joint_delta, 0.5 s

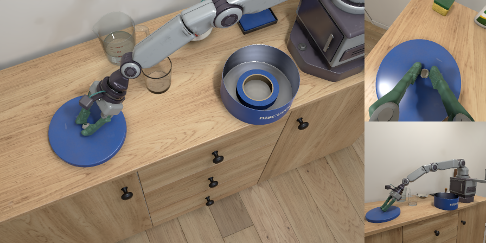R joints 3 94 29 28 16 144, 710 -10 838, 68 10 -73, 14 -99 0, 20. Camera 663 528 1871, -16 -40 -90, -92 38 -1

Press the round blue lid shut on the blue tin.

R509398634650496322480
